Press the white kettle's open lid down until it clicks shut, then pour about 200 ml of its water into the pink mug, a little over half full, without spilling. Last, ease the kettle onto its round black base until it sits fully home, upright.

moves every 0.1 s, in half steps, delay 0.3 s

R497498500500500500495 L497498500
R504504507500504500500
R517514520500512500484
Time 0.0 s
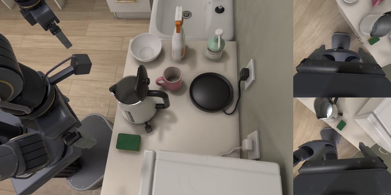C567 R446605280500600500562500421110e385577242 L410625358500600500562500421110e332575364

R536528538500522500500 L497500500
R551538553500530500487
R560544565500534500500
R564548569501538499489
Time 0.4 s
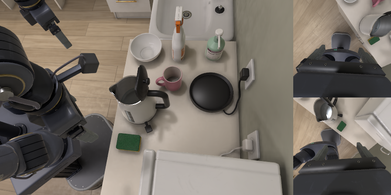C567 R451609285499600500553500415087e389577243 L410625358500600500562500421110e333575364

R565548568500538497500
R564548569501538499488
R564548569501538499500
R565548568500538500490
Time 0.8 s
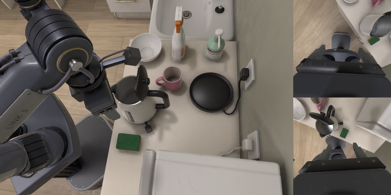C567 R463618298500600500531500405070e405579250 L410625358500600500562500421110e332575364

R564546566500538500500
R561546563500536497496
R547536552500528497500
R531522534501520499500
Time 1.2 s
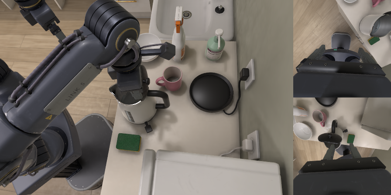C567 R478628312499600500504500400048e421584261 L410625358500600500562500421110e332575364

R517512520501512499500
R506504508
hold
hold
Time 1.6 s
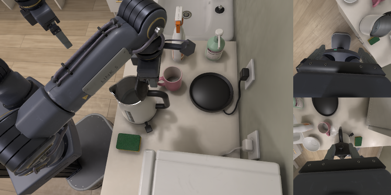C567 R486634320500600500488500401044e428588268 L410625358500600500562500421110e332575364

hold
hold
hold
R494496500
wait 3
R486516500
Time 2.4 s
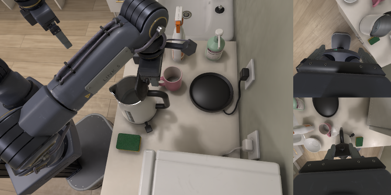C567 R485634321500600500488500401044e428588269 L410625358500600500562500421110e332575364

R472532503
R453540504
R439540507
R428534507
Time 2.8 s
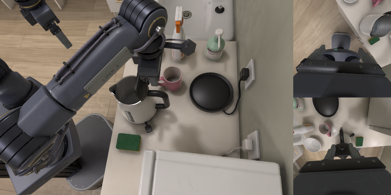C567 R484636321500600500488500401044e426587267 L410625358500600500562500421110e332575364

R425528507
R429530509
R434540510
R442550507
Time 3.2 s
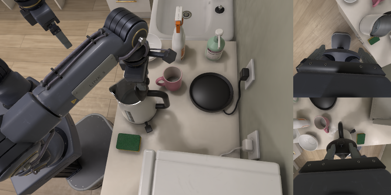C567 R470645322500600500488500401044e420583262 L410625358500600500562500421110e332575364

R452554506
R465552504
R476546502
R486536500
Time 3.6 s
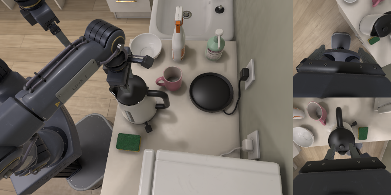C567 R458655324500600500488500401044e416581260 L410625358500600500562500421110e332575364

R494528500
R497522500
R499524499
R499526499
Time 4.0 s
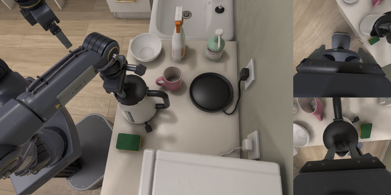C567 R455663324501600500488500401043e416581260 L410625358500600500562500421110e332575364

hold
hold
R501506499
R506488497
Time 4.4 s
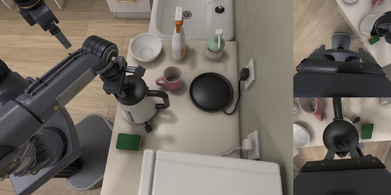C567 R455663324502600502488502401043e416581260 L410625358500600500562500421110e332575364

R530474496497500508500e520510503
R552466493500500511500
R578478487501500516500
R589496487503500517500
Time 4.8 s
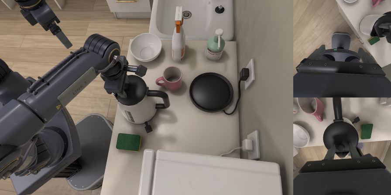C567 R459660324498600500488500401044e417582260 L410626358500600500562500421110e333576364

R586522487503500517500
R572542490501500516500
R537564494
R504576499500500503500
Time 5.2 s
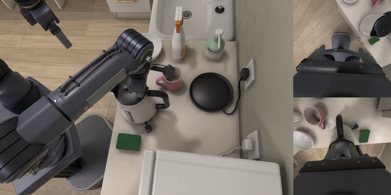C567 R475660322487599502488500401044e429589265 L410625358500600500562500421110e332575364

R486576500
R484566501
R487552501
R492538500
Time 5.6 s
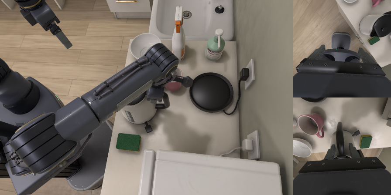C567 R479676321482598502488500401044e436595267 L410625358500600500562500421110e332575364

R496518501
hold
R497498500
R497498500500500500460
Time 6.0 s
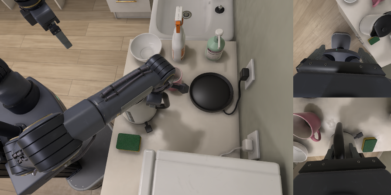C567 R478683321482598502488500401044e438596268 L410625358500600500562500421110e332575364

R497498500500500500460
R497498500500500500460
hold
R497498500500500500460
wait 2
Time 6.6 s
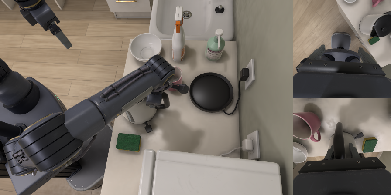C567 R478683321482598502488500401033e438596268 L410625358500600500562500421110e332575364

hold
hold
hold
R496486499500500503500e503504494
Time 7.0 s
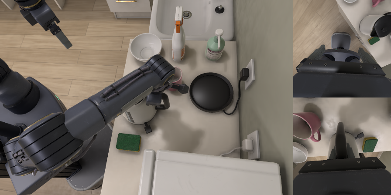C567 R478683322482598502487500401024e438596268 L410625358500600500562500421110e332575364

R496474499500502506500
R496466499501508507500
R490466501503516508500
R490476501504522510500
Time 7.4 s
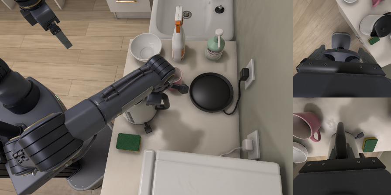C567 R478683321482598502487499401024e438597267 L410626358500600500562500421110e332576364

R494476497501526507500
R494482497501522507500
R494490500501516507500
R494504500501508507500
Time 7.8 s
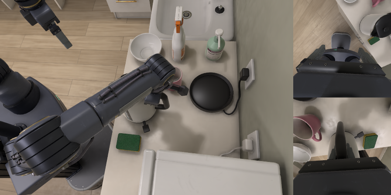C567 R478680321481598505475500403024e436595266 L410625358500600500562500421110e332575364

R497508500501504504500
R496508499500502503500
R494514500500502497521
hold
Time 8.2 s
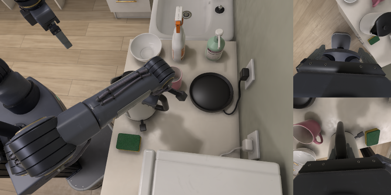C567 R478682321483598506465500406024e435594266 L410625358500600500562500421110e332575364

hold
hold
hold
hold
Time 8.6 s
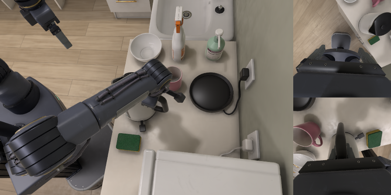C567 R477683321485599507464501407033e435594266 L410625358500600500562500421110e332575364

R497498500
R499482499
R503464497
R507438496
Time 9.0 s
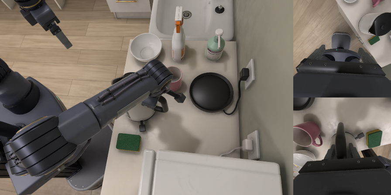C567 R477683321484598507464500407045e436594266 L410625358500600500562500421110e332575364

R510420496
R510406496501500496500
R507406493507500490500
R501422493513502482500
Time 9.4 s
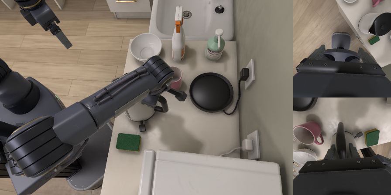C567 R479675320484599507464500407045e433592265 L410625358500600500562500421110e332575364

R497436492517502477500
R494444494517502474500
R494450494515502476500
R494462497513502482500
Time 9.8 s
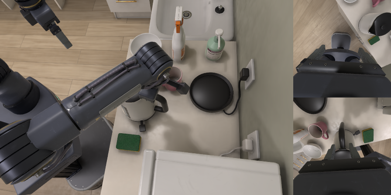C567 R480657319493599513463510407045e424586260 L410625358500600500562500421110e332575364

R496476499508500489500
R497488500504500496500
hold
hold
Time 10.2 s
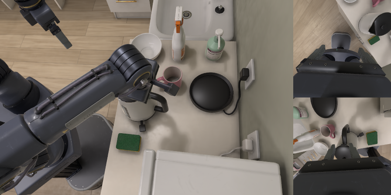C567 R480648318509597524465525410045e414582254 L410625358500600500562500421110e332575364

hold
hold
R501502501500502497500
R504506504500504494500
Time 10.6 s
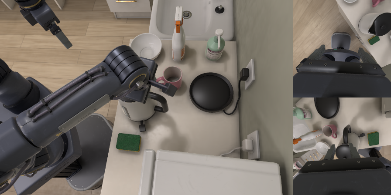C567 R480647318509597524465526410045e414582254 L410625358500600500562500421110e332575364

R509510508501506490500
R514512511504508487500
R517514514504510484500
R520516517507512482500
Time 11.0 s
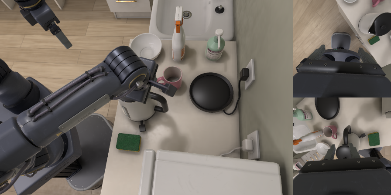C567 R481648318512596524464527411045e414582254 L410625358500600500562500421110e332575364

R521518521510514479500
R523518525513514476500
R521512530515510473500
R521508538520508469500e490492510
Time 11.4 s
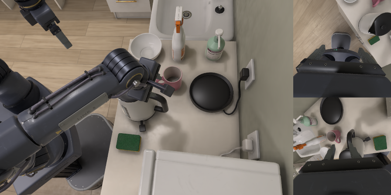C567 R486653322528592527460537416045e413581254 L410625358500600500562500421110e332575364

R519500547524504467500
R514490559528498469500
R506482568531492469500
R499476572537486469500e506502506
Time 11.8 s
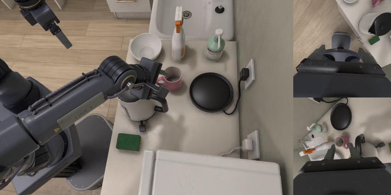C567 R490655329545582535464553423045e412580256 L410625358500600500562500421110e332575364

R492472562539482474500
R490474538541482481500
R493476510538486487500e500502492
R496478484538488490500e496500487
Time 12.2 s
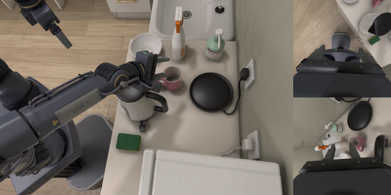C567 R492652343557560556482575437045e413580257 L410625358500600500562500421110e332575364

R491480469537488494500e493500487
R487480459534490497500e491498486
R480480458533490498500e493498487
R473480459531488500500e493500487
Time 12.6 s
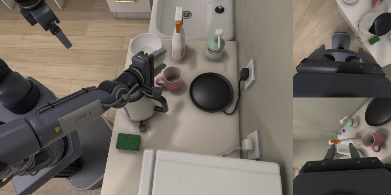C567 R491647342554534577496592462045e412580255 L410625358500600500562500421110e332575364

R467482462530488501500e493500490
R464482465527488504500
R463482469524488504500
R466484472520488503500
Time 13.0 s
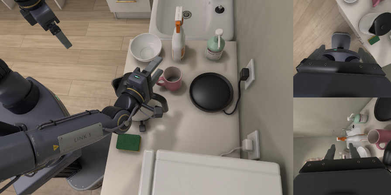C567 R487644335549518585497598480045e410580252 L410625358500600500562500421110e332575364

R469486475517490503500
R474488480513492504500
R479492487508494503500
R484494493507496501500
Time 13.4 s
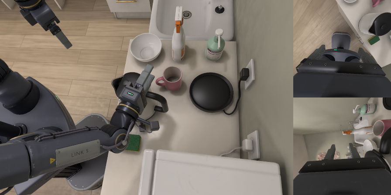C567 R480641328541505591495600496045e408580250 L410625358500600500562500421110e332575364

R492496497
hold
hold
R499516487
